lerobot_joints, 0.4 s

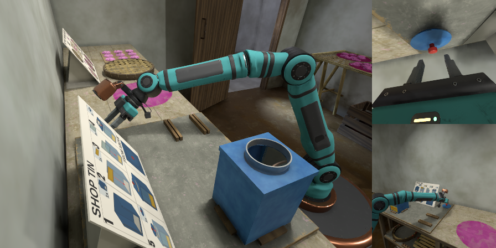R joints -4 26 79 41 33 -53, 1059 141 85, 68 40 -61, -50 87 0, 50. Camera 753 840 565, 1 -84 -55, -100 -4 5
{"j1.pos": -3.6, "j2.pos": 26.1, "j3.pos": 78.7, "j4.pos": 40.7, "j5.pos": 32.8, "j6.pos": -52.9, "grip.pos": 46}

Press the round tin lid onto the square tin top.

{"j1.pos": -4.1, "j2.pos": 28.1, "j3.pos": 78.4, "j4.pos": 42.1, "j5.pos": 31.1, "j6.pos": -54.3, "grip.pos": 46}
